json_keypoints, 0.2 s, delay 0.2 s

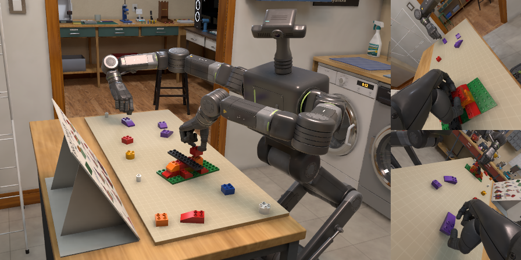R 433 -519 54, 0 0 -100, -3 100 0, 14, tips 17 26 106, 17 67 108, 6 43 74, -10 40 66, -21 39 59. L 428 -1 85, 0 0 -100, -3 100 0, 8, tips 17 -31 107, 18 -62 107, 7 -45 63, -10 -42 56, -22 -42 51. Base. Camera 1183 1042 642, -55 -76 -35, -82 57 4
{"right": {"points": [433.0, -519.1, 174.5, 433.0, -536.1, 54.5, 432.0, -502.2, 54.5], "thumb": [17.1, 26.5, 106.3], "index": [17.4, 67.3, 107.9], "middle": [6.4, 43.4, 73.9], "ring": [-10.0, 40.5, 65.5], "little": [-21.1, 38.8, 59.4]}, "left": {"points": [428.1, -1.2, 204.8, 428.0, 12.9, 84.8, 428.9, -15.1, 84.8], "thumb": [17.5, -30.6, 106.9], "index": [17.9, -62.1, 107.5], "middle": [6.7, -45.1, 62.7], "ring": [-10.4, -42.0, 56.2], "little": [-21.9, -42.2, 50.9]}, "base": [0.0, 0.0, 0.000]}

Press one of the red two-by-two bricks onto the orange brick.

{"right": {"points": [433.1, -519.0, 174.2, 433.1, -535.9, 54.2, 432.1, -502.2, 54.2], "thumb": [17.0, 26.4, 106.3], "index": [17.0, 66.5, 107.1], "middle": [6.4, 43.8, 73.6], "ring": [-10.1, 40.5, 65.7], "little": [-21.1, 39.4, 58.6]}, "left": {"points": [429.0, -2.1, 193.8, 427.1, 9.9, 74.1, 427.4, -10.1, 73.7], "thumb": [17.7, -38.6, 103.3], "index": [19.2, -54.5, 103.9], "middle": [6.7, -44.3, 63.2], "ring": [-10.6, -42.2, 56.2], "little": [-21.2, -41.4, 51.3]}}
